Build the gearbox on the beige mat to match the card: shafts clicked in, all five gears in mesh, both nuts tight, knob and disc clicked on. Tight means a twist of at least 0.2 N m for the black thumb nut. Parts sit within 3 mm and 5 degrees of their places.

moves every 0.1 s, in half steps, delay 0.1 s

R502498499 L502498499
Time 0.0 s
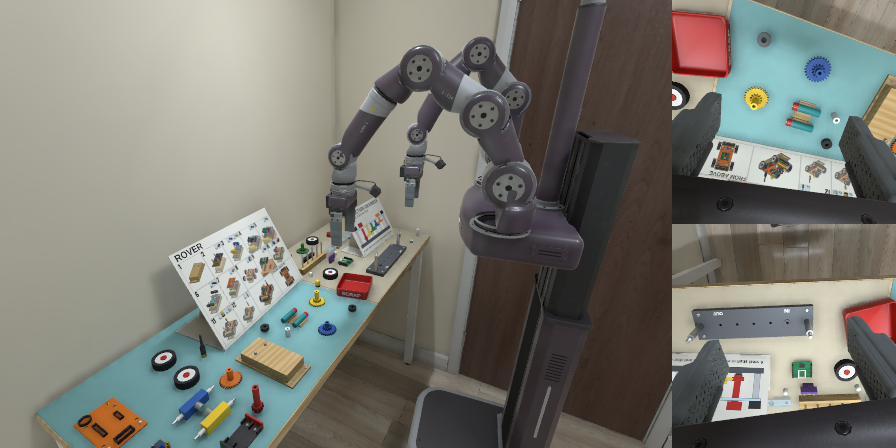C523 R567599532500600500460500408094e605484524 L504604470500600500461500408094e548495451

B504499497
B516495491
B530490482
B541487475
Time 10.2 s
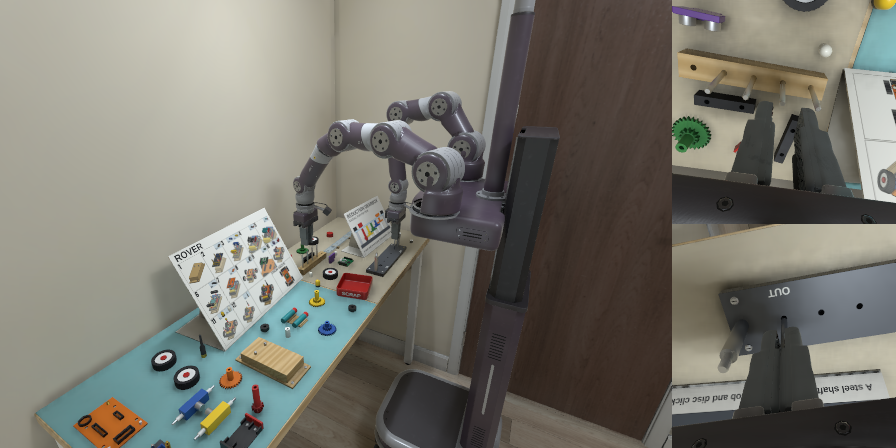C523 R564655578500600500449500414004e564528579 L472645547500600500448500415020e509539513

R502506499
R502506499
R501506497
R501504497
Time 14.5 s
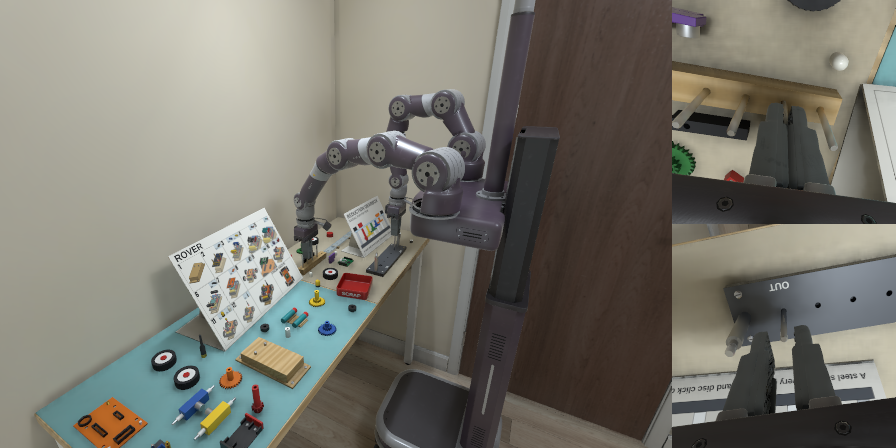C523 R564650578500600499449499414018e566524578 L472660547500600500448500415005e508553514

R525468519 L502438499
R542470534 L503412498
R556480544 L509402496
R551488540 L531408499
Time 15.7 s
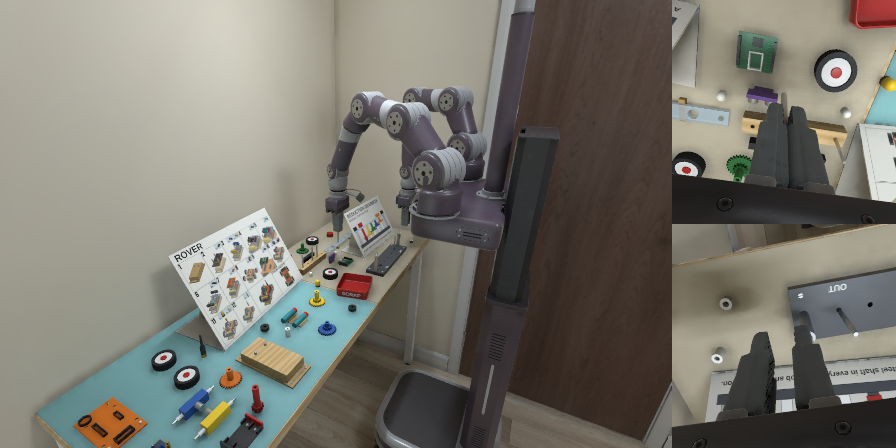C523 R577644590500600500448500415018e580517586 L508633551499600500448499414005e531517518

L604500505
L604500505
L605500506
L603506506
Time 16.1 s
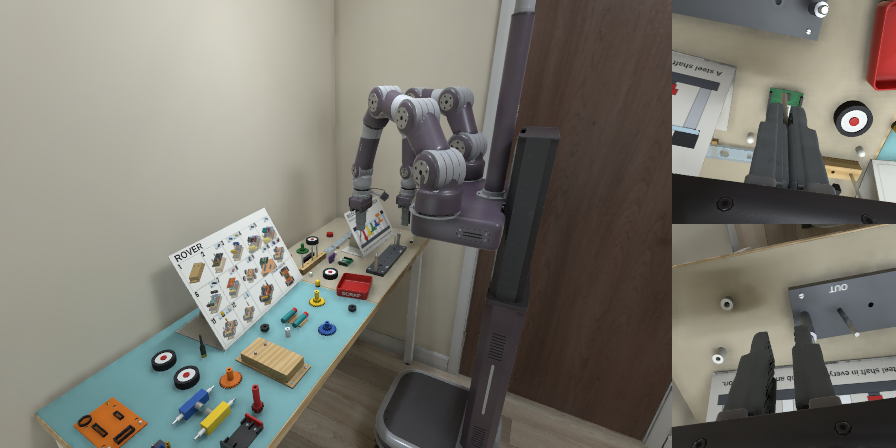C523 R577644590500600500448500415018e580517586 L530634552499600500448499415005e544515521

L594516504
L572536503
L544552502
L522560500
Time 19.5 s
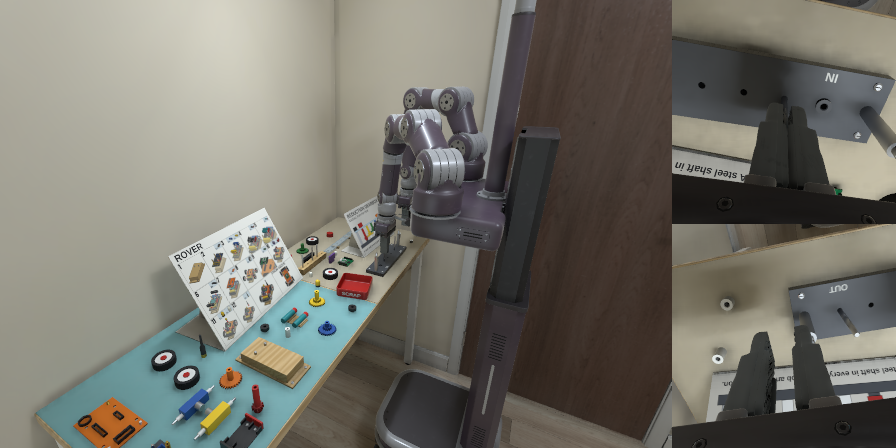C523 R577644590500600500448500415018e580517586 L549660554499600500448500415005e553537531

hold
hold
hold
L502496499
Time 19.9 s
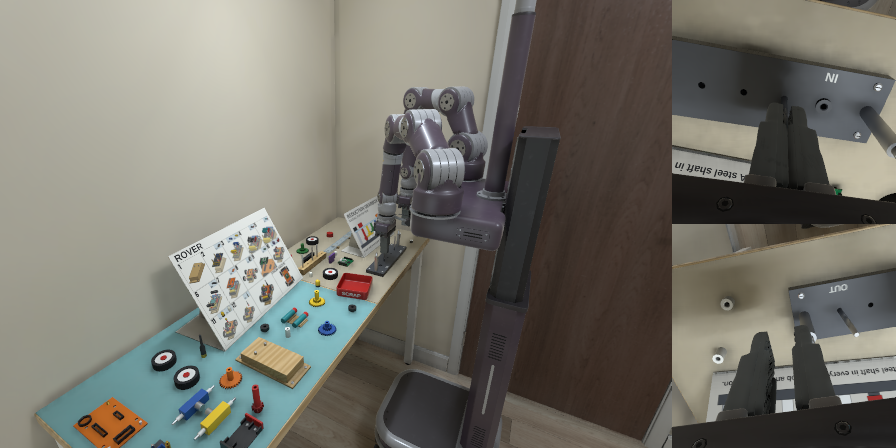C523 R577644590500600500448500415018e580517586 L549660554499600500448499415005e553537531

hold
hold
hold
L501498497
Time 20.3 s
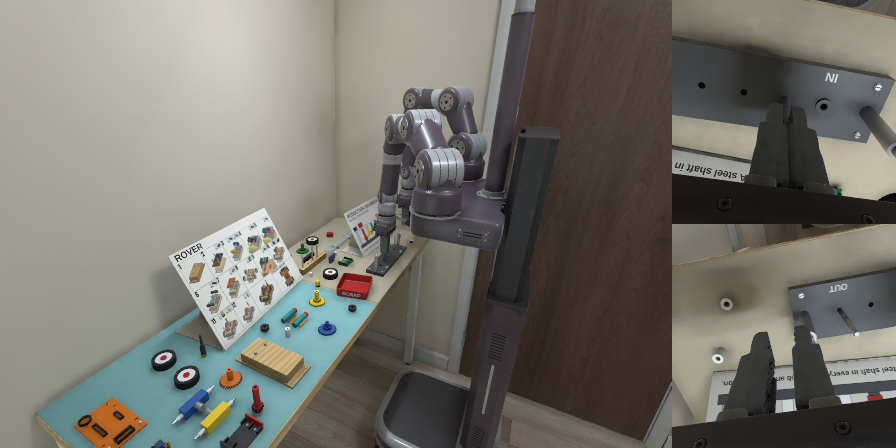C523 R577644590500600500448500415018e580517586 L549660554499600500448499414005e554537531

hold
hold
hold
L501498497500500500514
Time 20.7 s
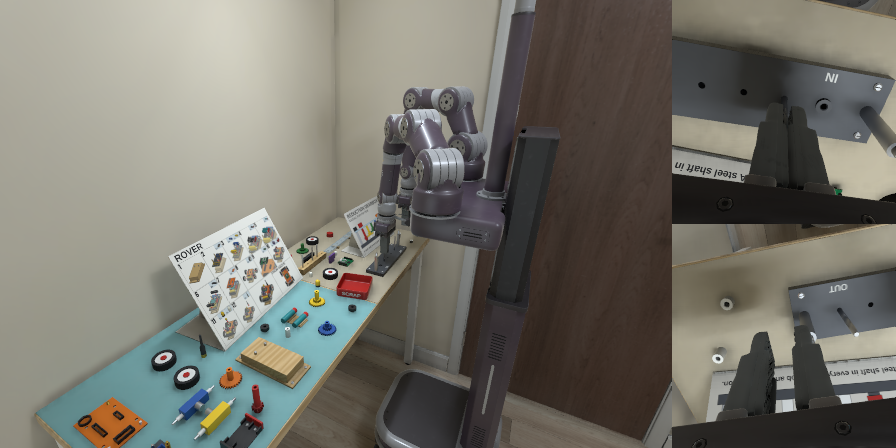C523 R577644590500600500448500415018e580517586 L549660554499600500448499415005e553537531

L501498497500500500513
hold
hold
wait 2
L501494497
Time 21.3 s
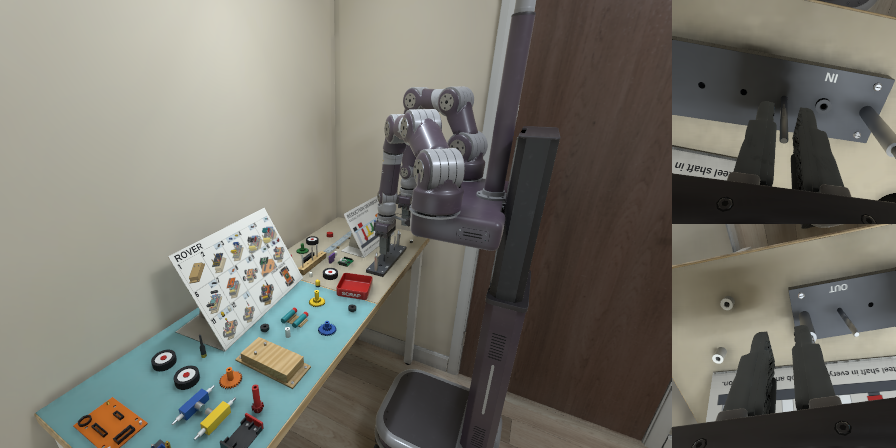C523 R577644590500600500448500415018e580517586 L549660554499600500448499415018e553537531

L501482497
L501468497
L502456499
R492498491 L500452486
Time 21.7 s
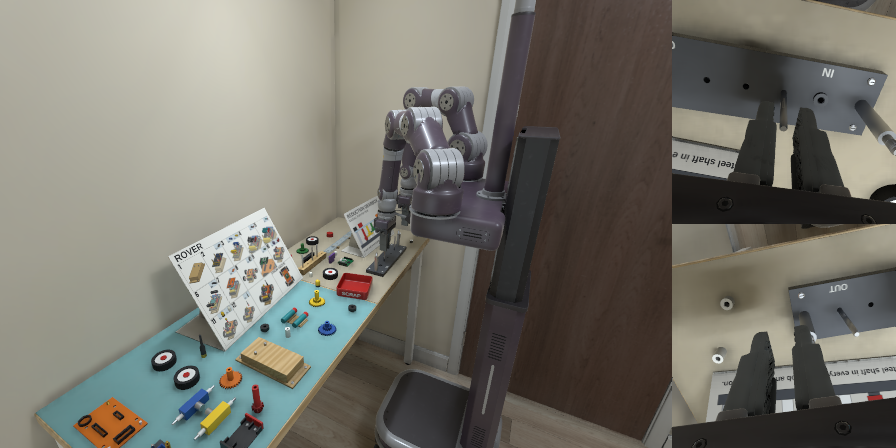C523 R577644590500600500448500415018e580517586 L549655554499600500448499415018e554533530

R471498474 L496454455
R448500458 L489464423
R430500446 L484480400
R418500442500500500505 L480492391
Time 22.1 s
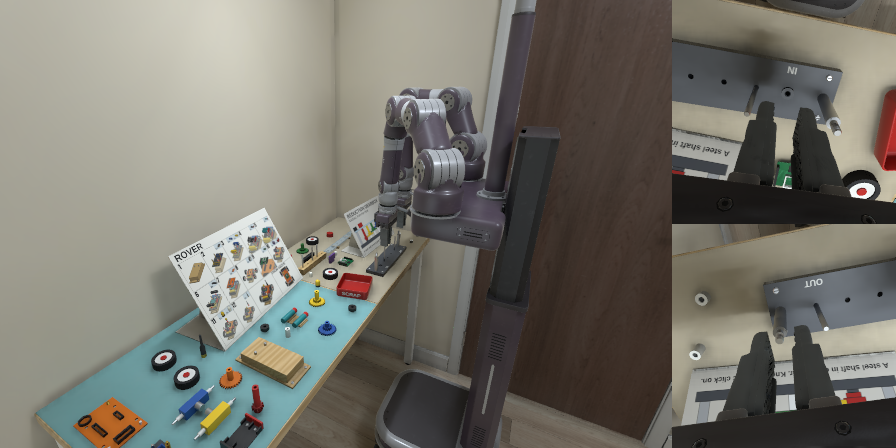C523 R567644582500600500448500415018e571518578 L547646540499600500448500415018e551521524

R413500445e417502455 L476496389e473488441
R412500448500500500497e419502458 L472496394e474494421
R411500454e431504457 L467496397e471496411
R410500459 L464496399
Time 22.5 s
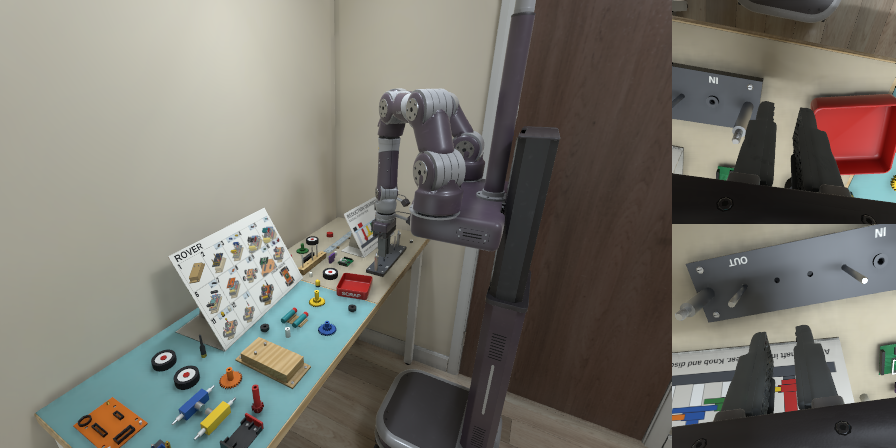C523 R550645572501600500448500415020e558518570 L542646520500600501448500415018e546519513

R406500464 L455496400
R401500468 L448496400498500501500
R396498471 L441494405
R397500475 L435494411
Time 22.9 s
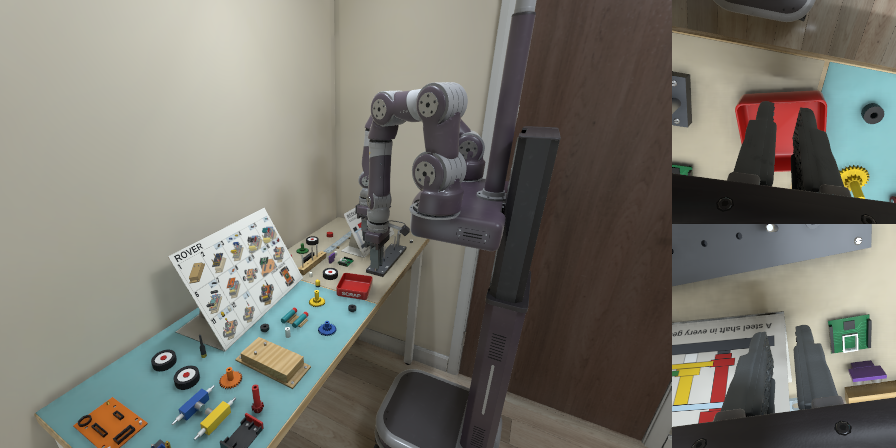C523 R530645564501600500448501415020e548520560 L532645499500600501448501415018e539518494

R398502481499500503500 L432496416
R397502487 L425494418
R397500494 L420494421
R398500499 L423494429
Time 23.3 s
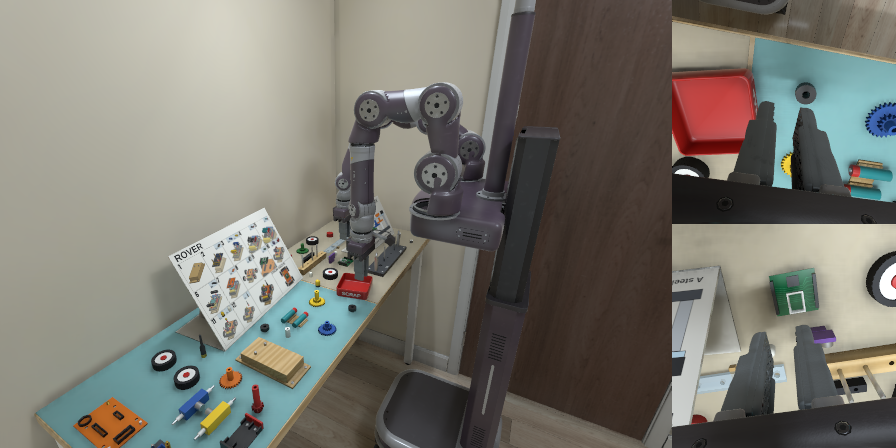C523 R507645560501600500448501415020e542527555 L517644480500600501448501415018e526518478

R397500501 L436494444
R407500505 L453494462
R427500506 L475496481
R450500507
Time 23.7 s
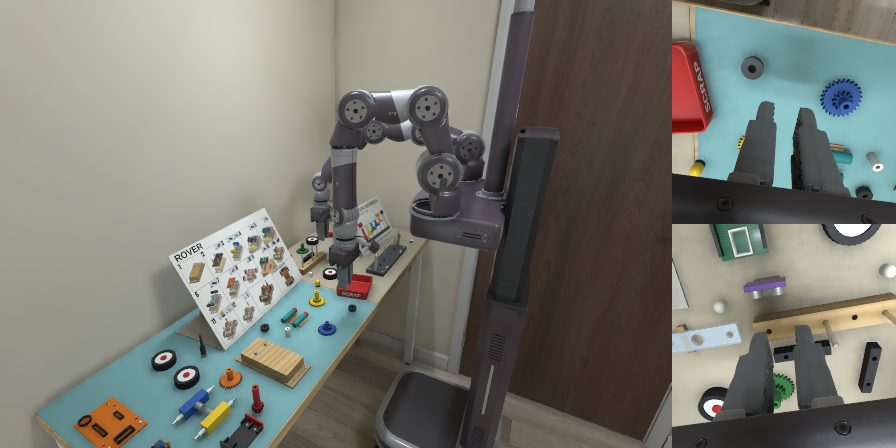C523 R486645560501600500448500415020e537540553 L504644469500600501448501415018e514517468

R477500506 L500498500498500501500
hold
R501498502 L503498501
hold
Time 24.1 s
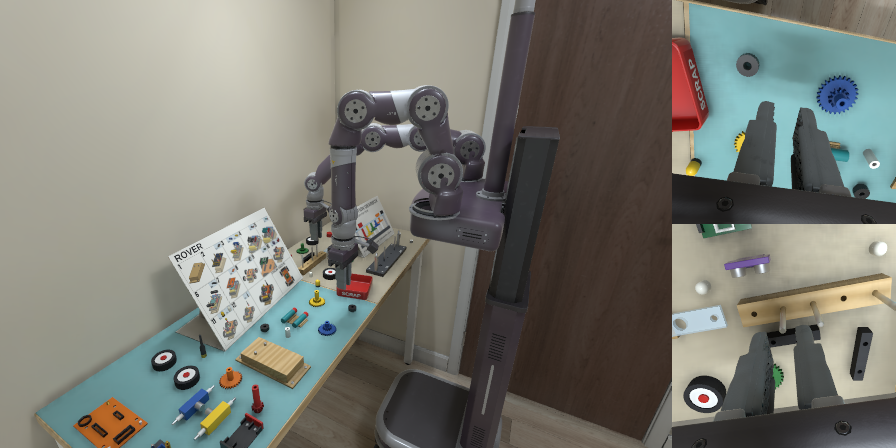C523 R481646561500600500448500415020e535546553 L504644469500600500448500415018e514517468

hold
hold
L504498502
R506498501
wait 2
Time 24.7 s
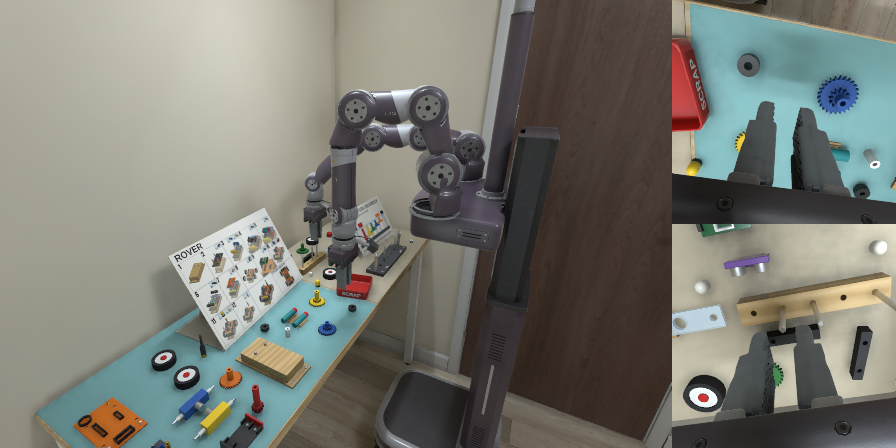C523 R481646561500600500448500415020e535546553 L504644470500600500448500415018e514517468

R503516501
R501536502
R502544503
R503544501
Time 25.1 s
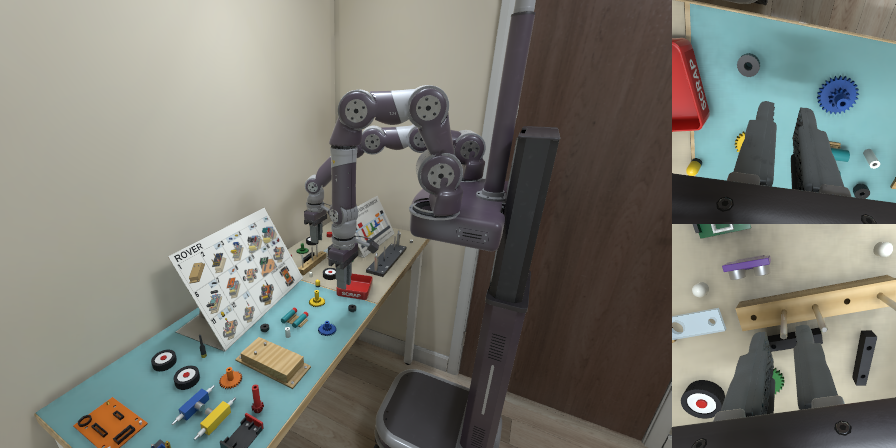C523 R481650561500600500448500415020e535550553 L504644469500600500448500415018e514517468

R503538501
R503530501
R503516501
hold
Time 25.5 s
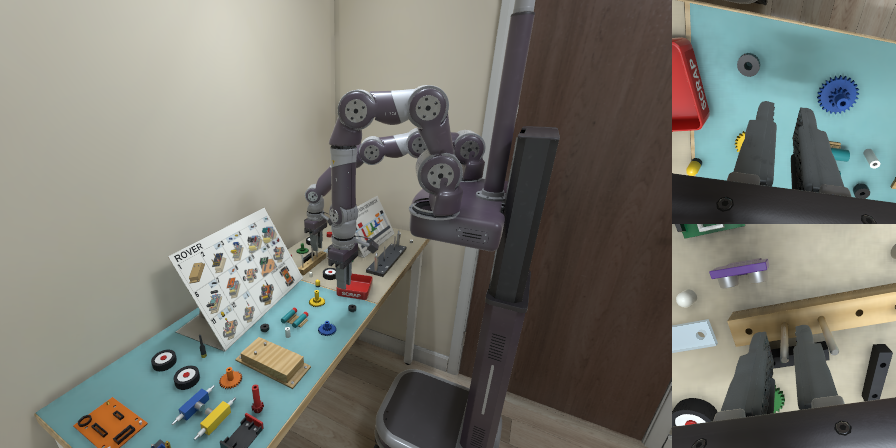C523 R481659561500600500448500415020e535559553 L504644469500600500448500415018e514517468

hold
R503498501500500500480
hold
hold
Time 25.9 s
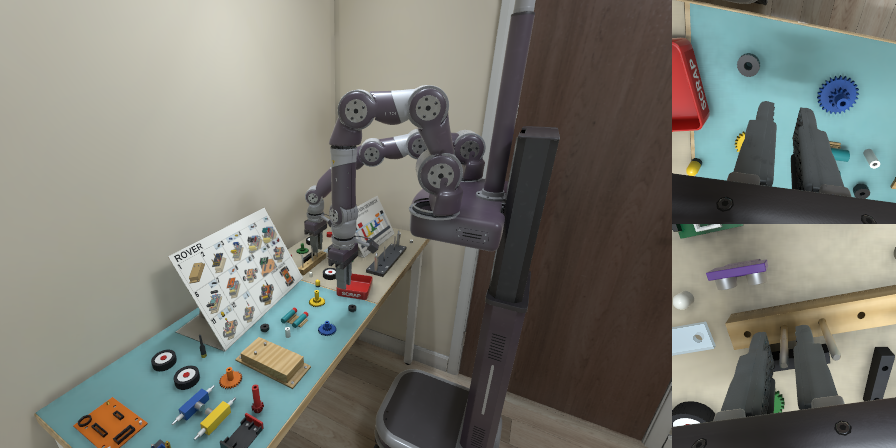C523 R481659561500600500448500415007e535559553 L504644469500600500448500415018e514517468

hold
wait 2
R503468501 L491500526
R503436501 L477500552
R503414501 L467500573
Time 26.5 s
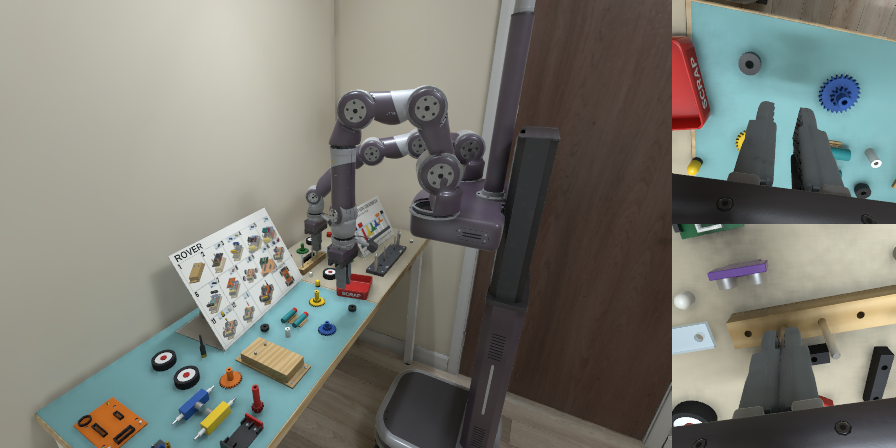C523 R481657561500600500448500415005e535556553 L503644472500600500448500414018e513517470

R506408501 L462500581500500500505
R516428502 L470500566
R526462502 L483500543501500502497
R527474501 L488500532
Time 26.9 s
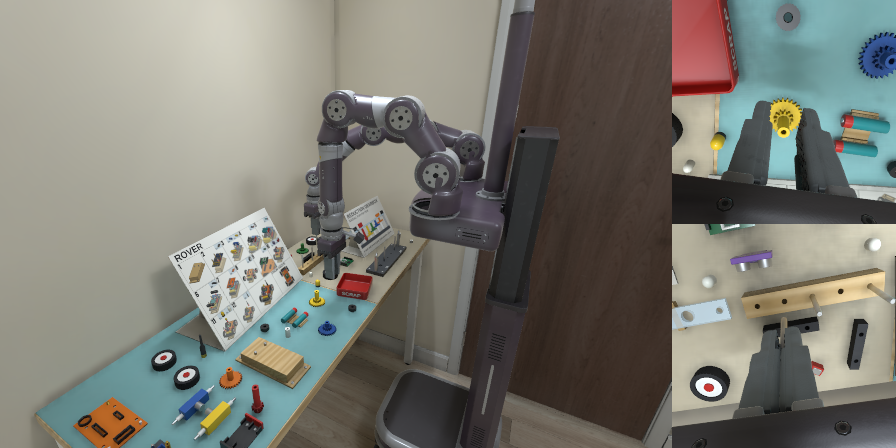C523 R483639562500600500448500415005e537537553 L495644488500600499448499415023e504517485

R527474501 L488498529
R528476503 L487498531
R527478504 L487500531
R529488504 L489502527
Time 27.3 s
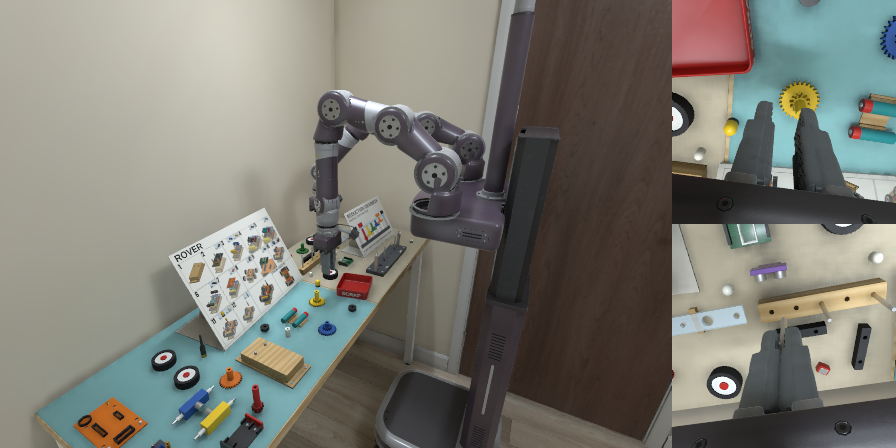C523 R488634562500600500448500415005e539530554 L492644494499600499448499414020e502518491

R531494503 L490500528
R533496502 L492498527
R534496504 L492498527
R534498504 L489500527
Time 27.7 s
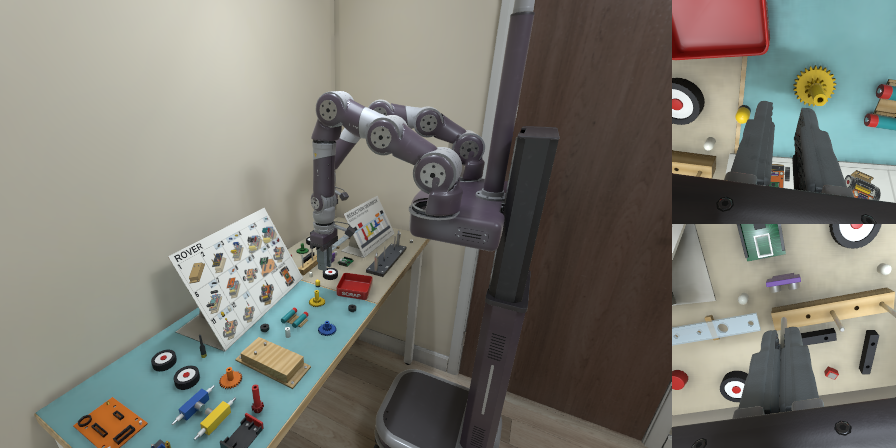C523 R493633563500600500448500415005e541526554 L489645499499600499448499414020e502518494

R533498502500498500500 L489500527
R541498504 L485500534
R569498506 L471500558
R593498510 L461500579
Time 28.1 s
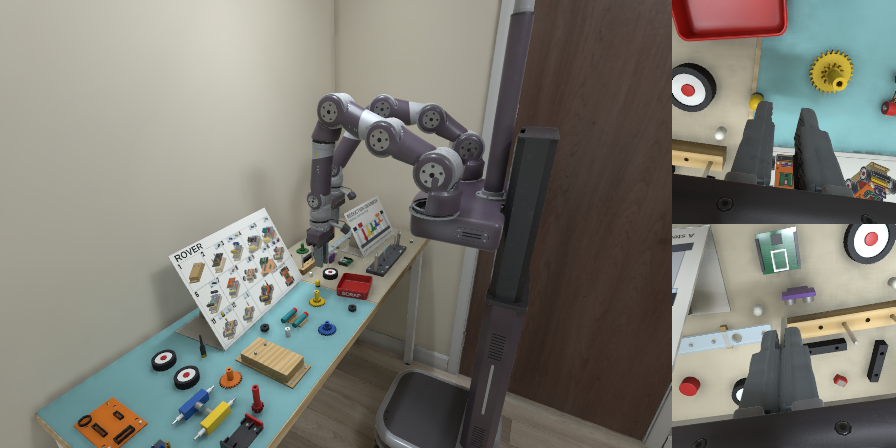C523 R501633564500600500449500414005e544522555 L486645506499600499448499415020e502520497

R604498512 L459500590
R607498512 L458500591
R606498511 L456502589503500501500
R606498511 L459502583
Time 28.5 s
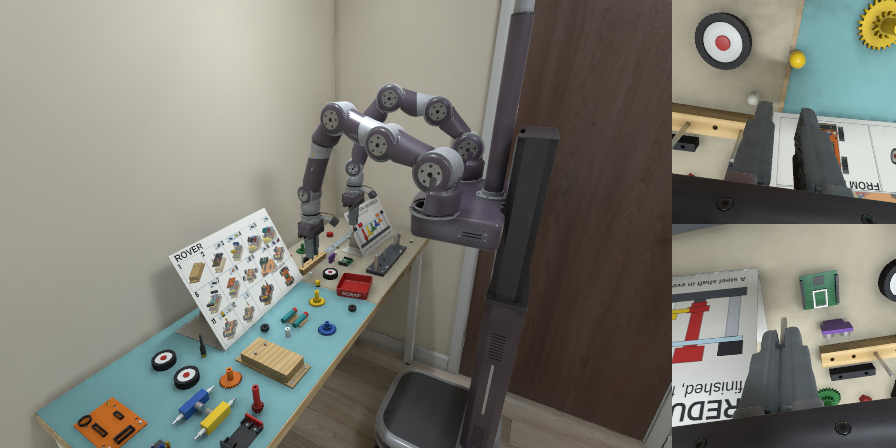C523 R521633566499600500449499414005e551513558 L477646524500600499448499415020e504526505

R605498509 L469500564
R605500509 L478498546
R602508509 L491498523
R592520508e535514527 Le498506504
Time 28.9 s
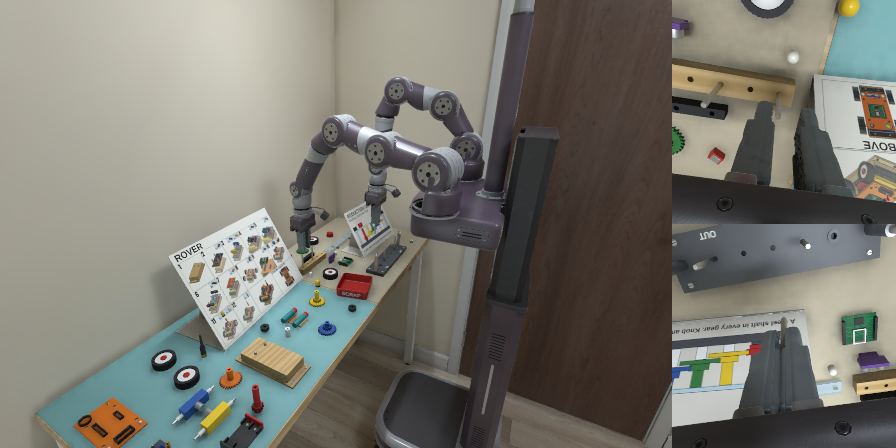C523 R547634569499600500448500414005e560508565 L469646540500600500448500415020e505536510

R564538505e524536522 Le497502499
R537552502
R516558502
R506562498
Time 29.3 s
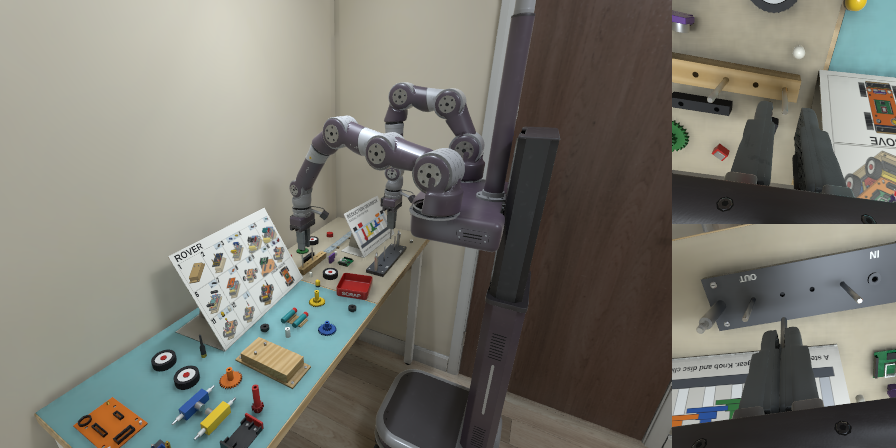C523 R559643571500600500448500414005e561518570 L469646540499600500448500415020e505536510

R503556498
R502542499
R502520499
hold
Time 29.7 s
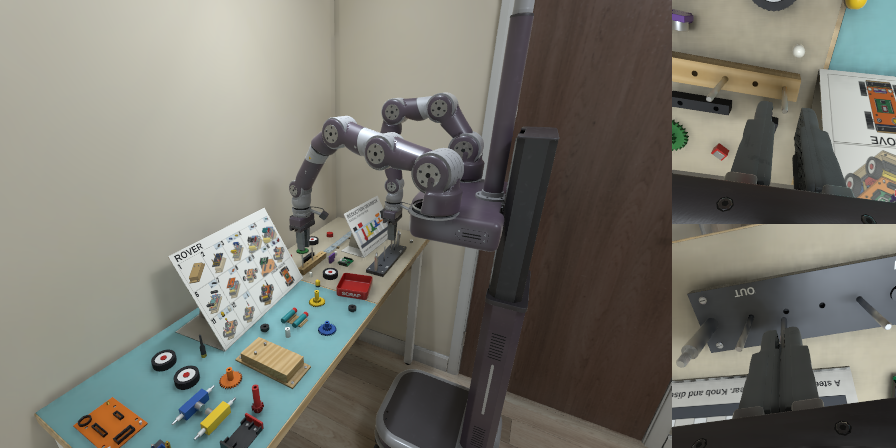C523 R559654571500600500448500414005e558527572 L469646540500600500448500414020e505536510

hold
hold
hold
R502500499
R501500497 L501498497
